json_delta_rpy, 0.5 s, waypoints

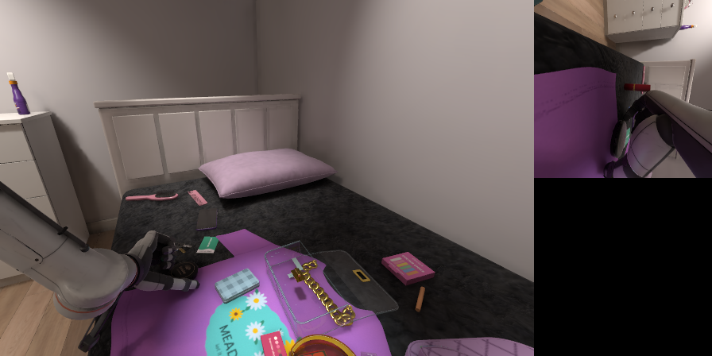R 327 509 17, 34 69 -64, -90 44 0, 69, tips 21 5 177, 21 128 178, 9 62 106, -14 57 94, -30 56 85. Camera 733 102 486, -33 87 -36, 94 34 -2

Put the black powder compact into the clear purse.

{"arm": {"position": {"x": -0.1, "y": -0.1, "z": -0.3}, "rotation": {"roll": -0.1, "pitch": 0.1, "yaw": 0.0}, "grip": 0.44, "thumb": {"thumb_x": 0.6, "thumb_y": 5.5, "thumb_z": -0.1}, "index": {"index_x": 0.0, "index_y": -8.3, "index_z": 0.0}, "middle": {"middle_x": -0.1, "middle_y": -0.5, "middle_z": 0.7}, "ring": {"ring_x": 0.1, "ring_y": -0.3, "ring_z": -0.1}, "little": {"little_x": 0.4, "little_y": -0.3, "little_z": -0.3}}}
